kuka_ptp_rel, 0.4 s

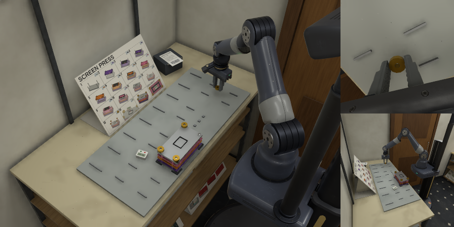R joints 36 52 76 -1 52 -115, 481 -305 67, 0 -1 -100, 98 -18 0, 27. Torso joints 556. Base. Camera -93 852 1153, 42 -57 -71, -80 -60 -1

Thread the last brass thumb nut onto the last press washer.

PTP_REL {A1 -7.20, A2 -9.79, A3 15.26, A4 0.00, A5 -5.35, A6 -16.38}
GRIP(16.3)
